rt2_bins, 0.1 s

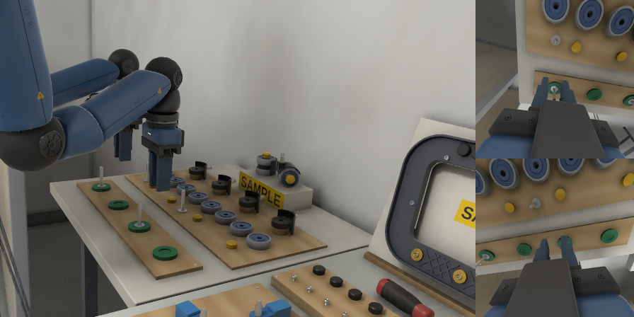R 406 -39 88, 0 0 -100, 1 -100 0, 26. L 410 208 84, 0 0 -100, 1 -100 0, 27. Base. Camera 19 -932 417, 52 81 -27, 85 -52 7

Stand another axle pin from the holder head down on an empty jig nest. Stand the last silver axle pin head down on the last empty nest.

0 141 133 126 128 128 128 183 142 131 127 128 128 128 183 128 128 128
